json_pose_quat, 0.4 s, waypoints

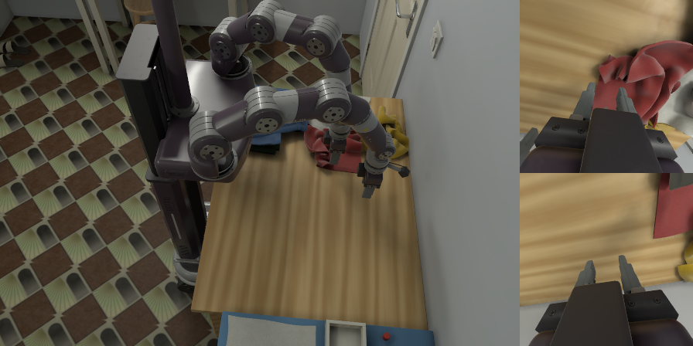R 527 -86 900, -1 0 -100, 4 100 0, 45. L 423 60 870, -1 0 -100, -3 100 0, 42. Base. Camera 267 -903 2140, -6 56 -83, 100 10 -1
{"right": {"position": [0.527, -0.086, 0.900], "rotation": [0.005, -0.018, -1.000, -0.001], "gripper": 0.045}, "left": {"position": [0.423, 0.060, 0.870], "rotation": [0.003, 0.017, -1.000, -0.001], "gripper": 0.042}, "base": [0.000, 0.000, 0.000]}

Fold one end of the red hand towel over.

{"left": {"position": [0.425, 0.059, 0.822]}}
